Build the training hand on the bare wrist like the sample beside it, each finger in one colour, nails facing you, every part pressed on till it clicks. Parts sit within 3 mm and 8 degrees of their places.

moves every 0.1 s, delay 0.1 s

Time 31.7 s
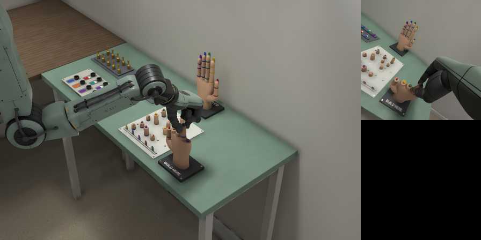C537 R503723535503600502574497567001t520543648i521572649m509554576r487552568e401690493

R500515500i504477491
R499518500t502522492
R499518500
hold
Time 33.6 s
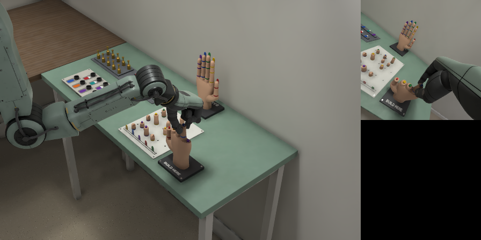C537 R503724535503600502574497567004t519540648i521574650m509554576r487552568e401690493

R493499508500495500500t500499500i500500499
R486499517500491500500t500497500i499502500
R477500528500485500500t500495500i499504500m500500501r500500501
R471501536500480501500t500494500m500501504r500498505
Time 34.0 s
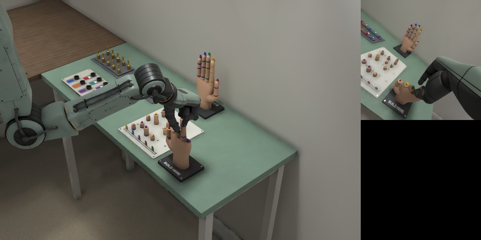C537 R500723539503600502569497572006t519539648i521574649m509554576r487552568e401690493

R472504540500478501500i500502500m500498508r500497508
R478509541500478501500i500501501m500496507r500497508
R487514539500479501500i500501501m499499507r500499506
R496518536500480501500m499500506r500500504
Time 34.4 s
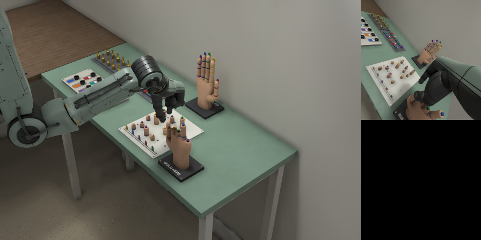C537 R488726558501600501540498592012t519534648i521579650m509552584r487549576e404690496

R502521533500482501500
R505523532501483500500
R506523531501483500500
R507523531500483500500
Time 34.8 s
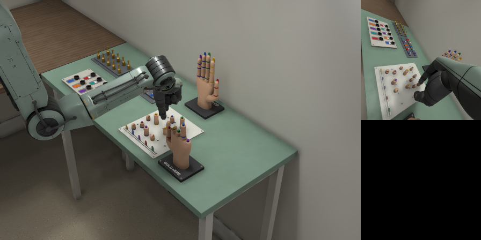C537 R488736572501600501513499599013t519533648i521579650m508552589r487549579e415687503

R507523531500484500500
R507523531500484500500
R507522530501484500500
R507521527501485500500
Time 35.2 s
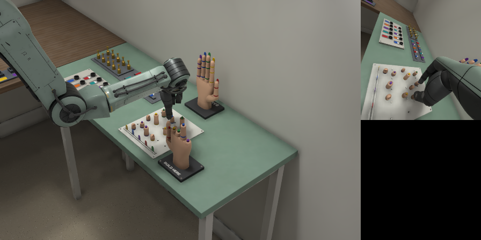C537 R491746586500600500488500599013t519533648i521579650m508552589r487549579e429682513

R506519524500487500500
R504515520500489500500
R502509514501493499500
R501503505
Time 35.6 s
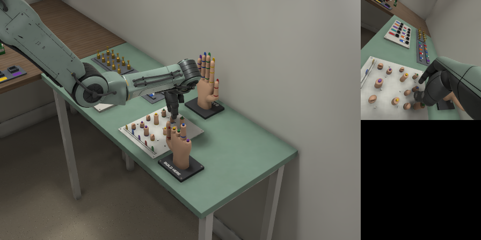C537 R493753596499600500469500595013t519533648i521579650m508552589r487549579e439674522

hold
hold
hold
hold
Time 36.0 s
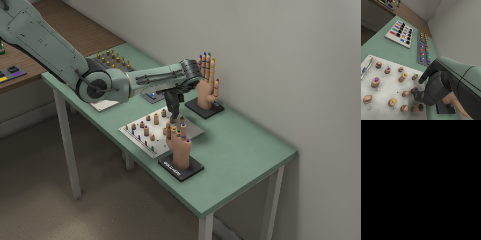C537 R493754596500600501469500595013t519533648i521579650m508552589r487549579e439674522

R500507499
R500513499
R500515499
R500513499
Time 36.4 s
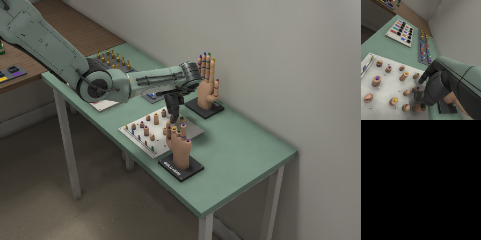C537 R493757596500600500469500595013t519533648i521579650m508552589r487549579e440673523

R500508499
hold
hold
hold
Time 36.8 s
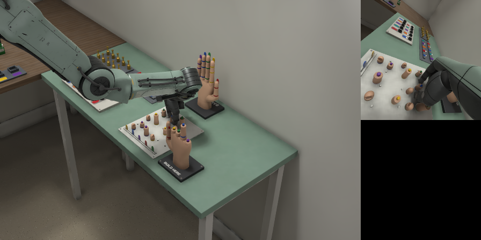C537 R493760596500600501469500595013t519533648i521579650m508552589r487549579e441673523

Rt501501501i500497500
Rt501504501i501494500
Ri500494500
Rt500506500i500494500
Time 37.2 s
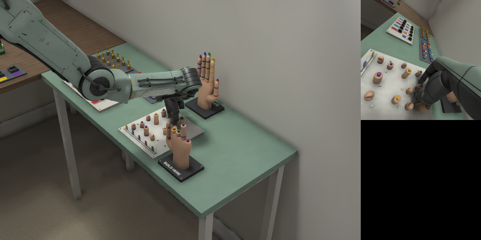C537 R493760596500600501469500595007t520536649i521574650m508552589r487549579e441673523

Rt500506500i500494500
Rt500506500i501494500
Rt500503499i501495499
Rt501509497i502490497m500500498r500500498
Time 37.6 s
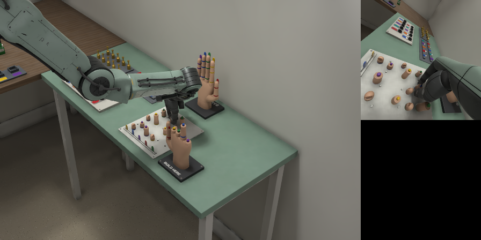C537 R493760596500600501469500595003t520540650i521571651m508552589r487549579e441673523

Rt501514495i502485494m500500496r500500496
Rt501516495i502484494
R500499500m500500496r500500497
R500496500m500500496r500500497
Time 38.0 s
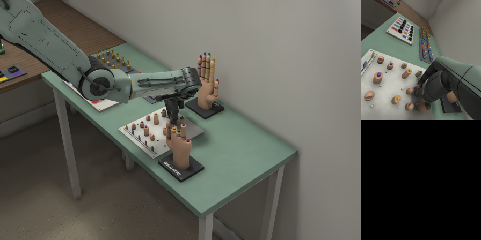C537 R493760596500600501469500595001t520540649i521570650m508552585r487549575e441673523

R500492499500501500500m500500496r500500497
R501485495500506500500m500500496r500501497
R502479490500512501500m500500496r500501497
R502476482500514501500
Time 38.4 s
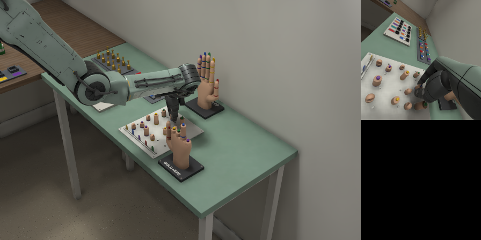C537 R494754594500600501478499598002t519540649i521570650m508553580r487550571e436677519

R504474474500514500500t502515495m500500497r500501497
R504472470500515500500
R505470466500517500500m500501498r500501498
R506469463500519500500
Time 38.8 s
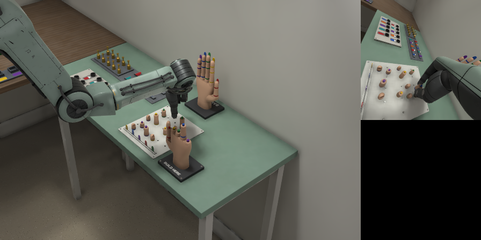C537 R496742581501600501501499600002t520540649i521570650m508553577r487551568e425684509

R506467461500520501500
R506466460500521501500
R507467460500521500500
R507467460500521500500
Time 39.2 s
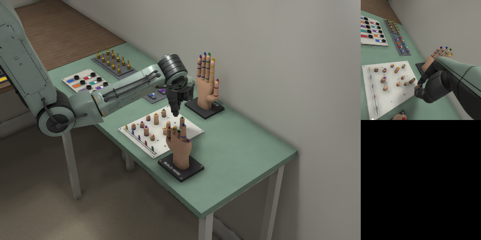C537 R499727564501600502532498595002t520540649i521570650m508554576r487551568e415688500

R507467460500520500500
R507468459499519500500
R507475457499520501500
R507484458500521501500
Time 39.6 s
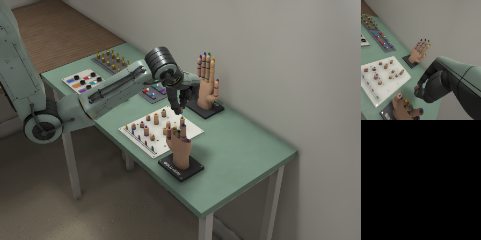C537 R502714546501600503559497581002t520540649i521570650m508554576r487551568e410689496

R505497468500518500500
R503508480499514500500
R502508491
R501503497499502500500
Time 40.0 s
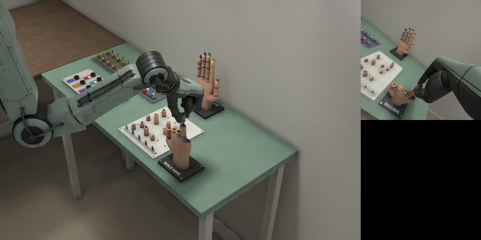C537 R503714536502600503574497567002t520540649i521570650m508554576r487551568e405690494

hold
R500500500
hold
hold
R500501500499500499500
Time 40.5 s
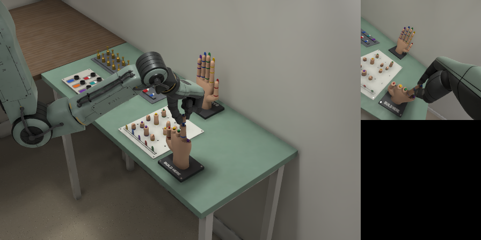C537 R503714536502600502574497567002t520540649i521570650m508554576r487551568e405690494

R500502500499500498500
R500504500
R500504500
R500504500
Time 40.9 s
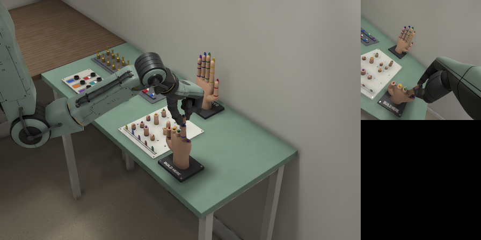C537 R503716536503600501574497567002t520540649i521570650m508554576r487551568e404690494

R500504500
R500504500
R500503500
hold
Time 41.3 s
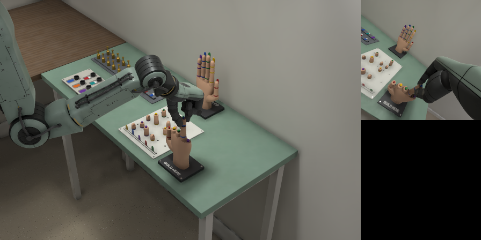C537 R503717536503600501574497567002t520540649i521570650m508554576r487551568e403690494

hold
R500503500t503518494i503482493
R500505500t503524491i504476490
R499507500t504525491
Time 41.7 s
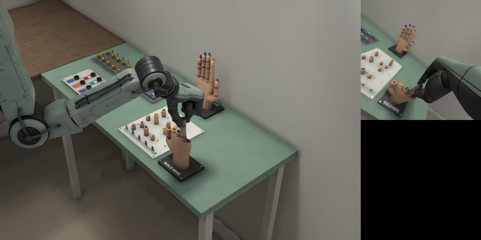C537 R504718536504600501574497567002t520541648i521570650m508554576r487551568e403690494

R499511500
R500515500i505476490
R500517500t503524491
R499517500i504476490
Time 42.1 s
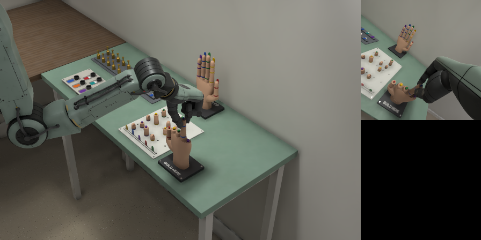C537 R504718535505600502574495567001t521541648i528569651m508554576r487551568e403690493

hold
hold
R503507500
hold
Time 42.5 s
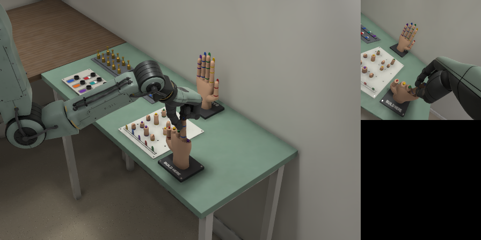C537 R502721536503600501574497567000t517544647i530561648m508554576r487551568e402690493

R505504499
R505502499
R505500499
R505498499
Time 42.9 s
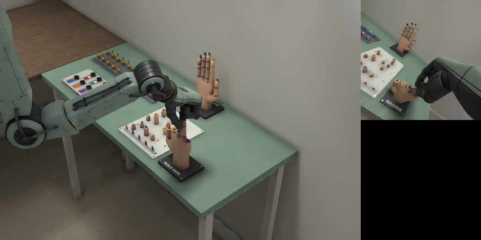C537 R502721536503600501574497567000t517545647i530561648m508554576r487551568e402690493

R505498499
R506498499i496487494
hold
Rt505521492i499486493
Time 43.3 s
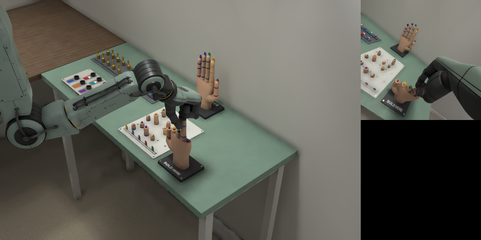C537 R501721537502600502574497568000t519547646i524557646m508554576r487551568e402690493

Rt503520493
Rt501512496i500496498m500500503r500499502
Rt498497500i497510502m500499508r500498507
Rt498487501i496522504m500500509r500497509
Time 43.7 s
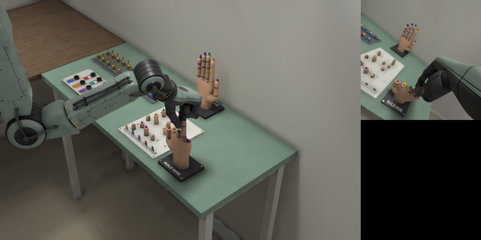C537 R501721537502600502574497568000t520545647i525557646m508553580r487550571e402690493

Rt499486501i496526504m500500507r500498508
Rt500490501i495530505m500500506r500500506
Ri494533506
Ri493535506
